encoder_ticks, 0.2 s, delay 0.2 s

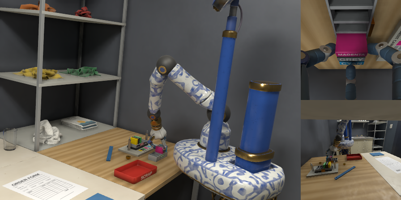R joints -51 49 -36 125 -15 15 50, 442 3 67, 17 -47 -87, 96 -10 25, 47, tips 0 -34 147, 30 19 146, -22 12 145. Torso joints 524. Base. Camera -920 1199 687, 77 -61 -19, -60 -79 10
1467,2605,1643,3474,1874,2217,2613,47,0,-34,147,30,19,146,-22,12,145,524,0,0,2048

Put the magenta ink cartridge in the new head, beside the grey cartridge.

1467,2607,1643,3473,1874,2217,2614,53,0,-37,146,33,20,147,-24,14,145,524,0,0,2048
